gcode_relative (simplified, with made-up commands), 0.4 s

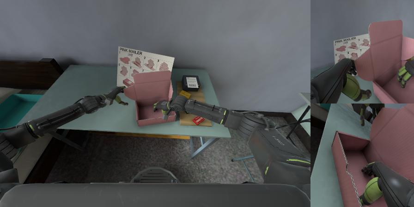R 493 -35 796, 1 1 -100, 64 77 1, 84, tips 13 -3 124, 21 97 126, 4 95 125, -13 97 122, -27 97 106. L 540 174 909, 25 -53 -81, -93 11 -36, 60, tips 15 -9 125, 21 -84 125, 4 -84 125, -12 -85 121, -27 -87 110. Base. Head 0 53. Camera 96 1 1433, 61 0 -80, 0 -100 0

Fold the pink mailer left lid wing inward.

T1 G91 G1 X-19.0 Y1.5 Z0.1 A-0.3 B0.3 C-5.9 S85.9
T1 M100 (thumb) 1.2 0.2 -0.4
T1 M100 (middle) 1.0 0.8 0.0
T2 G91 G1 X0.0 Y0.0 Z0.0 A0.0 B0.0 C0.0 S60.2
